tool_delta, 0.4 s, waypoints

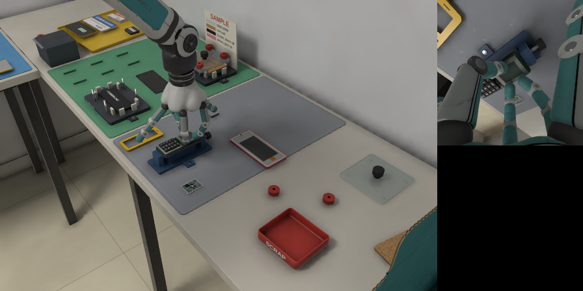R -100 641 862, 0 100 1, 59 0 -81, 25, tips 0 -20 146, 106 -34 135, 12 17 146, -12 16 146, -112 -37 130. Camera 706, -2 62 78, 100 3 0

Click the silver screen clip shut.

R496500518500500500501t500500502i504499497m500500501r501502502l500500500
